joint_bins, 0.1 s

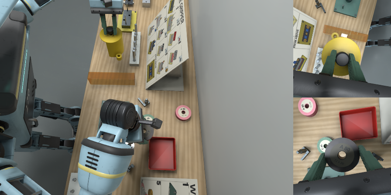R joints 110 49 -74 115 -105 97 69, 514 -235 151, 32 -4 -95, -12 -99 0, 71. L joints 114 43 -61 105 111 -101 147, 449 159 255, -7 -34 -94, -98 20 0, 27. Torso joints 431. Camera 480 -383 777, 10 40 -91, 98 -18 3

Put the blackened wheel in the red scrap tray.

128 127 127 115 124 130 129 142 128 128 128 128 128 128 128 0 128
